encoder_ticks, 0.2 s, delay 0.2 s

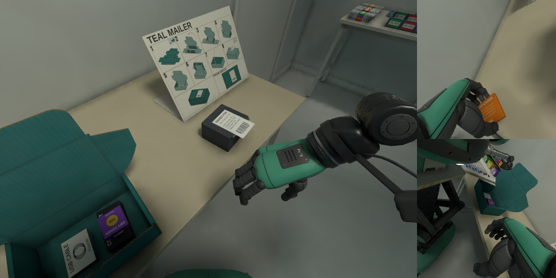R joints 67 76 -65 142 103 -60 -35, 289 -110 927, -1 2 -100, -5 100 2, 67, tips 15 5 125, 21 88 125, 4 88 125, -13 88 122, -27 86 110. L joints -33 40 66 101 72 -70 -33, 277 649 865, 3 9 -100, -100 -9 -4, 53, tips 15 -9 125, 21 -77 125, 4 -78 125, -12 -74 121, -28 -74 109. Torso joints 231. Base. Head 0 42. Camera 143 0 1278, 64 0 -77, 0 -100 0
2811,2918,1310,3658,3217,1370,1652,67,15,5,125,21,88,125,4,88,125,-13,88,122,-27,86,110,1674,2498,2793,3196,2869,1251,1669,53,15,-9,125,21,-77,125,4,-78,125,-12,-74,121,-28,-74,109,231,0,0,2048,2048,2527

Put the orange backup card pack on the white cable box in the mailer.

2808,2918,1308,3657,3214,1373,1650,68,15,5,125,21,88,125,4,87,125,-13,88,122,-27,90,109,1588,2328,2870,3376,2923,1202,1612,38,14,-25,123,21,-69,124,4,-72,124,-12,-73,121,-28,-73,109,233,0,0,2048,2049,2527
